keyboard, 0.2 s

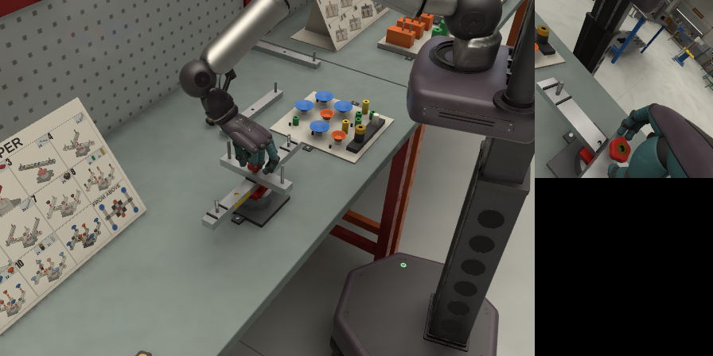R -31 786 959, 0 100 0, 94 0 -33, 41, tips 15 19 124, 24 75 126, 7 75 125, -10 40 66, -22 39 60. Base. Camera 909, 0 65 76, 100 0 0

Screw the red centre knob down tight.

> w1 q5 x2 thumb 1 3 0 index 0 -3 0 middle 0 -2 0
